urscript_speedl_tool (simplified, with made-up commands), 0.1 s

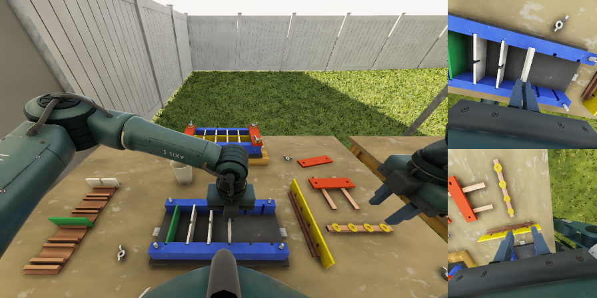R 366 318 183, 0 100 1, 0 1 -100, 36. L 16 412 215, 0 100 0, 100 0 -1, 5. Base. Head 0 38. Camera 535, 0 62 79, 100 0 0

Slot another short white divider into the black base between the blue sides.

right: speedl(in_tool([0.000, 0.000, 0.000, 0.00, 0.00, 0.00]), a=5)
right: rq_move(171)
left: speedl(in_tool([0.001, -0.002, 0.021, 0.00, 0.00, 0.00]), a=5)
left: rq_move(255)
set_base([0.000, 0.000, 0.00])
set_head([0.00, 0.00])
